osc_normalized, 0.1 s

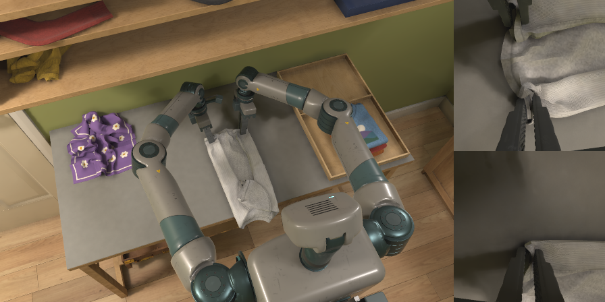R 704 -62 817, -20 12 -97, -98 2 20, 13. L 706 73 817, -21 -15 -97, -98 2 21, 11. Base. Camera -108 260 2191, 47 -15 -87, -31 -95 -1

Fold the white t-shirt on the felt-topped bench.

[-0.005, 0.000, 0.001, -0.003, 0.002, 0.000, 0.80, -0.002, -0.002, -0.003, 0.006, 0.005, 0.000, 0.85, 0.000, 0.000, 0.000]
